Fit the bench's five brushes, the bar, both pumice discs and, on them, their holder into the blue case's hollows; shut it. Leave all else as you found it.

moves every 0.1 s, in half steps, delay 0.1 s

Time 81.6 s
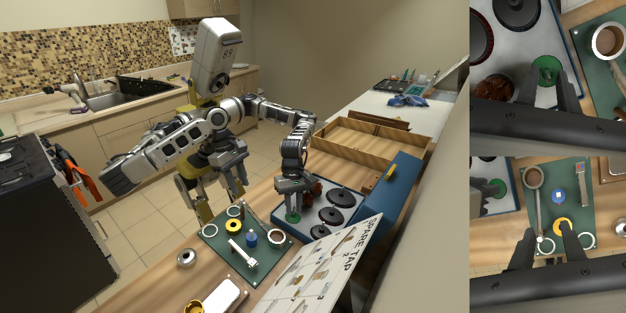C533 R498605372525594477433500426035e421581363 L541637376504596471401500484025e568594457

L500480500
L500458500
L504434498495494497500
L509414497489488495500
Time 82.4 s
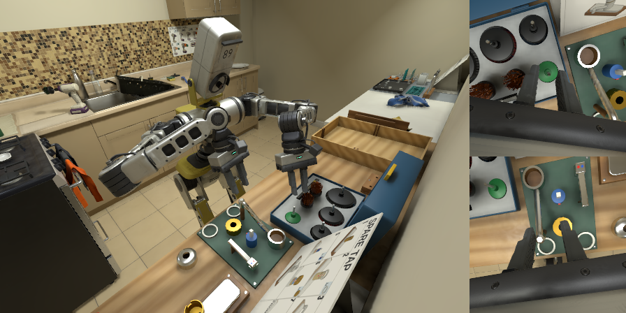C533 R498605372525594477433500426035e421581363 L545609375515591461405503470025e568579458

L543406490481476490500
L550412490479476488534
L560420489479476488500
L571430487479476488511
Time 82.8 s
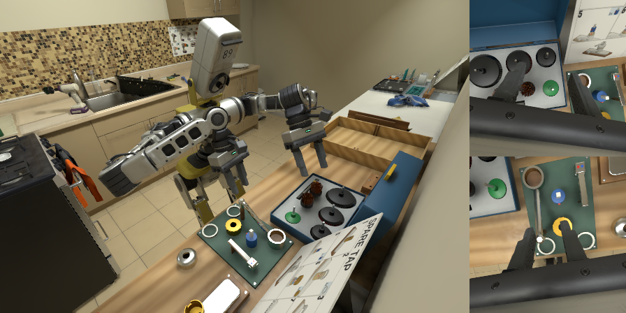C533 R498605372525594477432500426035e421581363 L555589372530582451412504453060e567570460

L585446484479476488500
L593460482479476488508
L595478484481478490500e508496513
L591490486484482492505
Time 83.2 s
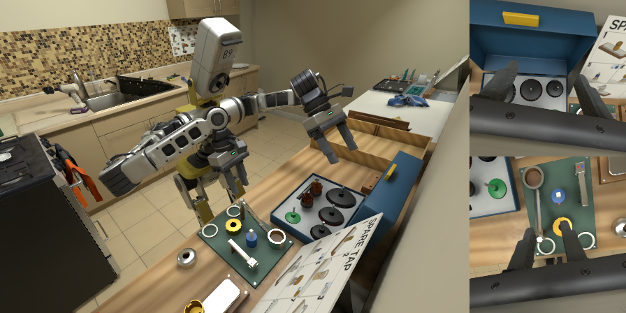C533 R498605372525594477432500426035e421581363 L573578369546571446422502437079e568568462

L572496490487488494500
L548500493492492494500
L522500495
L506500499498498499500
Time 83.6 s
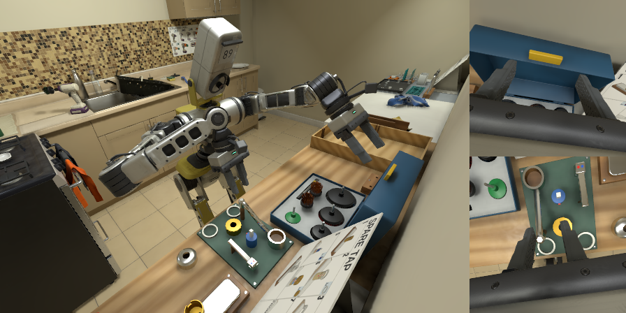C533 R498605372525594477432500426035e421581363 L587577367553565445428500430084e569569463

L500500500
hold
L501502498
L506510492
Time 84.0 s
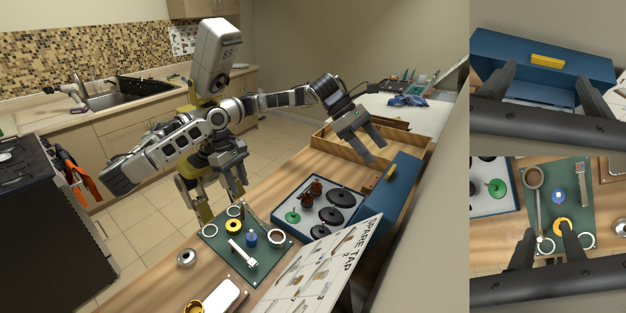C533 R498605372525594477433500426035e421581363 L588577367554564445429500430084e569569463

L515520484
L525530473
L530534469
L524530475
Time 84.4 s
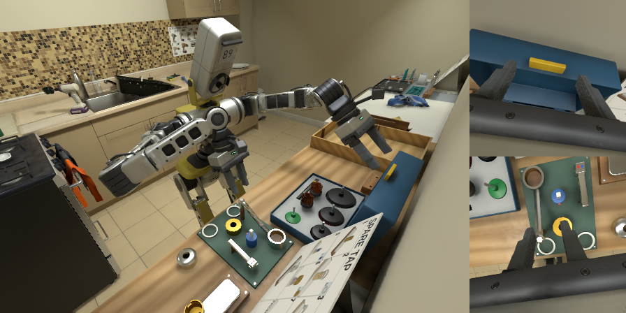C533 R498605372525594477432500426035e421581363 L592582362554564445429500430084e567572459

L517520482
L508510491
hold
hold
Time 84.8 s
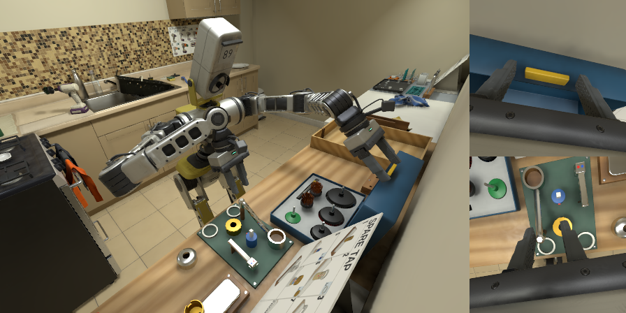C533 R498605372525594477433500426035e421581363 L595586359554564445429500430084e566574458

L502500501500500500470
hold
hold
hold
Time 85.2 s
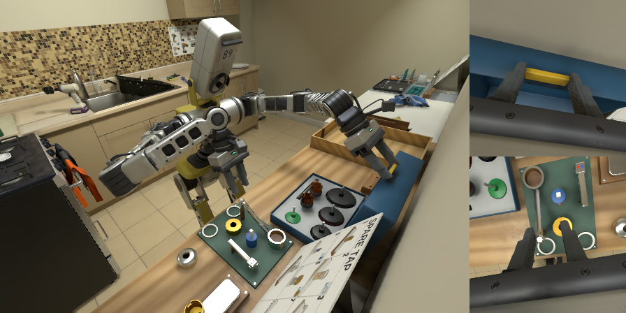C533 R498605372525594477433500426035e421581363 L595586359554564445429500430060e566574458

L498500503
L486496514501500503500
L470494531504500505500
L450494551509500508500e522488529
L435498565511500512500e525486535
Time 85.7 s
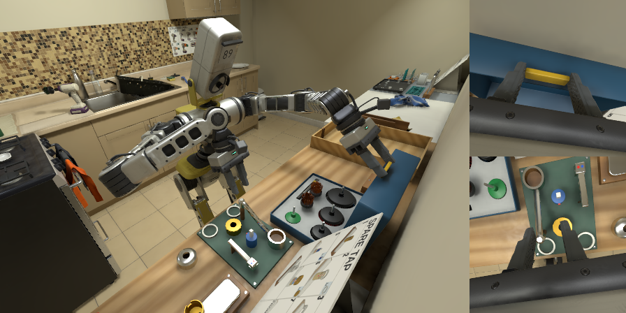C533 R498605372525594477433500426035e421581363 L592585362553565446429500430060e568573460

L427508574513500513504e525492535
L426518576513500513500e522500532
L427528574513500513500e520506528
L428538572514500514500e516510520
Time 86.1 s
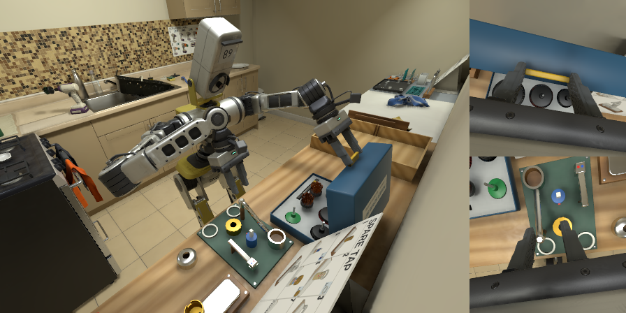C533 R498605372525594477433500426035e421581363 L575587380547574452429500430060e575572469

L432550570514500514500e515516517
L435558565513500513500
L440568561513500513500
L446574556513500513500e512520515
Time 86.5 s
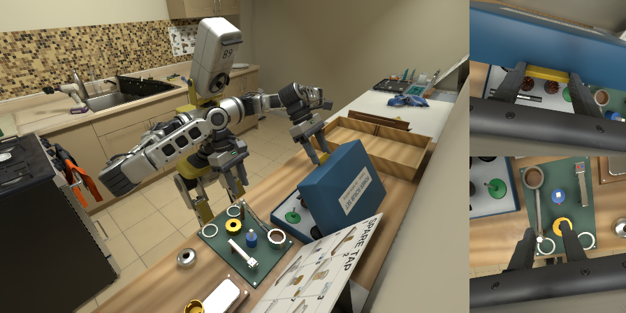C533 R498605372525594477433500426035e421581363 L560598395540582459429500430060e578577473

L453582550514500514500e511512517
L457588543514500514500e509522511
L467588536513500513500
L475584527512500510500
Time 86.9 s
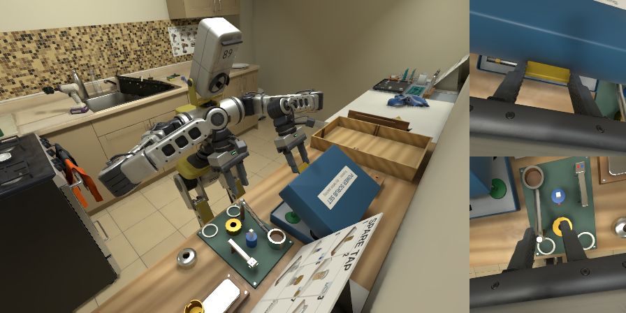C533 R498605372525594477433500426035e421581363 L550617405532589467428500430060e580583476

L482570519509500508500
L488558514507500507500
L493544507506500506500
L497534505506500506500
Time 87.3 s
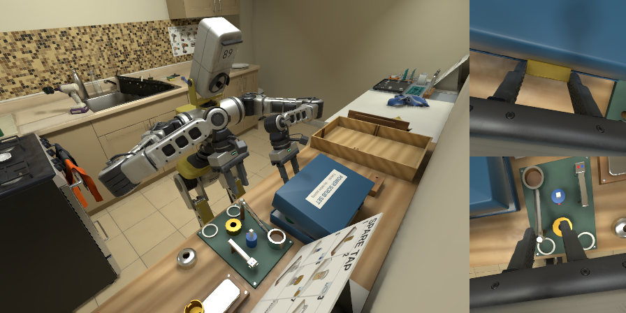C533 R498605372525594477433500426035e421581363 L547630408528592471429500430060e581588476

L498528503
L498524503505500503500
L498524503
L499522502503500502500
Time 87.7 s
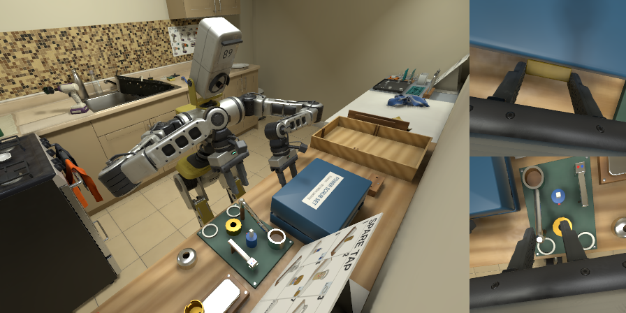C533 R498605372525594477432500426035e421581363 L546636409526593474429500430060e581592476

L499512502503500502500
hold
hold
L500500500502500501522
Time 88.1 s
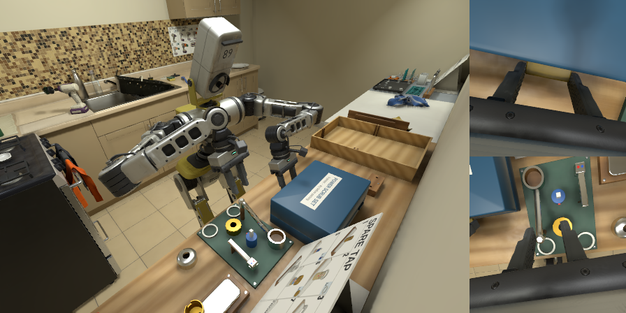C533 R498605372525594477432500426035e421581363 L546639409525594475429500430060e581594476

hold
L500500500
hold
L499492502
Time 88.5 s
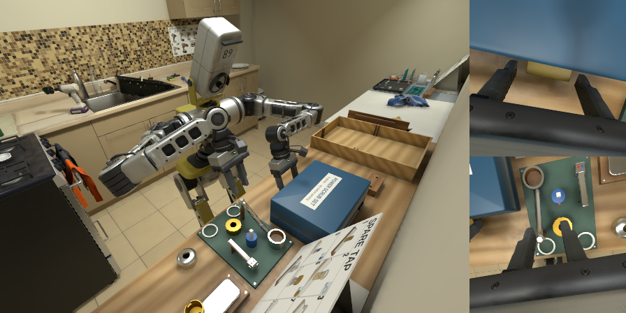C533 R498605372525594477433500426035e421581363 L546640410524594476429500430082e581594476

L495478504
L488460511
Re500502500 L480446520e499466497
L471438529
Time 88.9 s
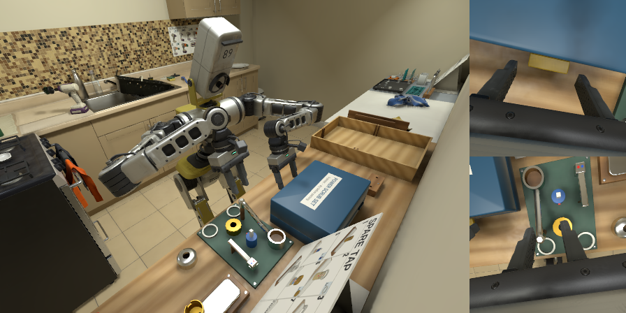C533 R498605372525594477432500426035e421581363 L544633412524594476429500430082e581592476

L465432535e495448497
L464434536e492426502
L466440533e490420508
L472452527e491444506
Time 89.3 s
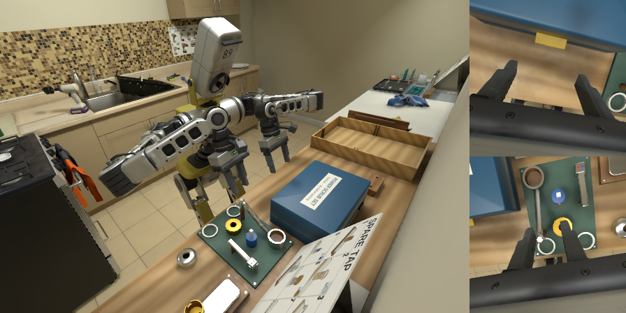C533 R498605372525594477433500426035e421581363 L535617420524594475429500430082e579575477

L481466521e493470503
L490480512
hold
hold
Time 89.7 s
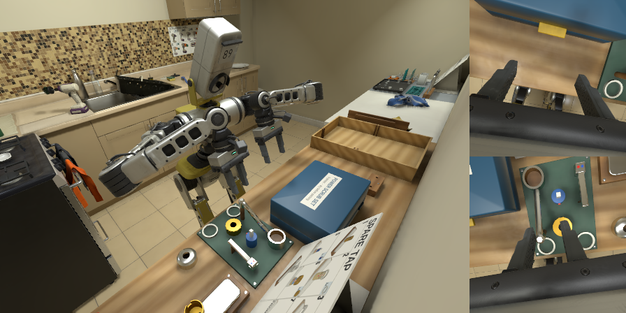C533 R498605372525594477432500426035e421581363 L533612423524594475429500430082e578571477

hold
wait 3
L500502500
hold
hold
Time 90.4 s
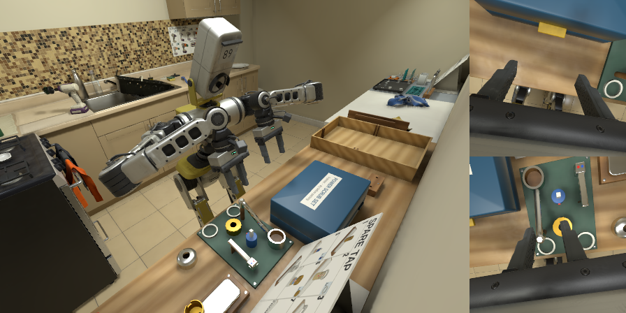C533 R498605372525594477433500426035e421581363 L533613423524594476429500430082e578571477

hold
hold
hold
hold
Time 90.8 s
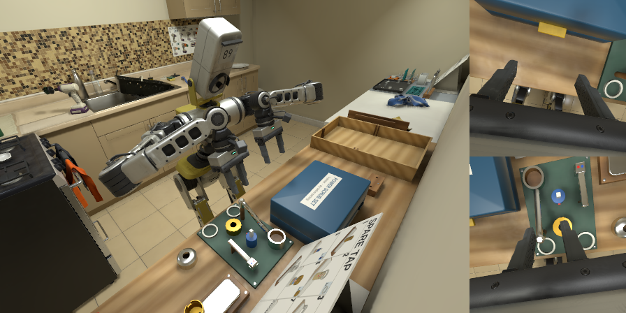C533 R498605372525594477433500426035e421581363 L533613423524594476429500430082e578571477

hold
hold
hold
hold
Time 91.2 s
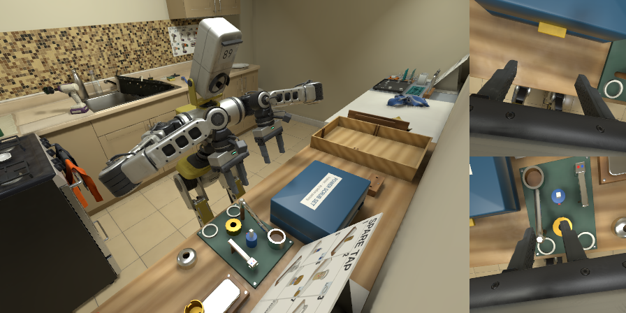C533 R498605372525594477433500426035e421581363 L533613423524594476429500430082e578571477

done
